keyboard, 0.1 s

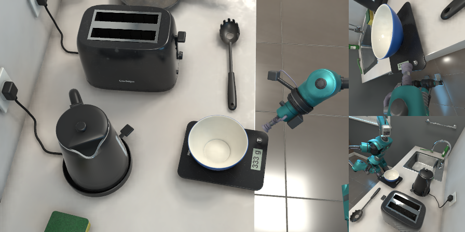R 191 1011 541, -71 64 -31, 19 59 79, 40. Camera 1988, -3 87 50, 100 4 0

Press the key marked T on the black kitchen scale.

> s1
